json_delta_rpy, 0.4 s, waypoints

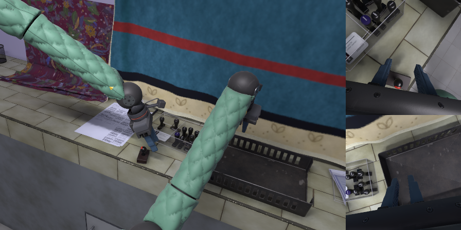R 962 -461 177, 44 -5 -90, -10 -99 0, 21. L 859 -191 73, 19 -41 -89, -92 -40 -1, 48. Camera 95 -537 685, 81 30 -50, 40 -91 9

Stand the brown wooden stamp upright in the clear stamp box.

{"right": {"position": {"x": 0.6, "y": -0.2, "z": -0.8}}, "left": {"position": {"x": -16.2, "y": 34.0, "z": -27.2}, "rotation": {"roll": 0.3, "pitch": 0.5, "yaw": 1.9}}}
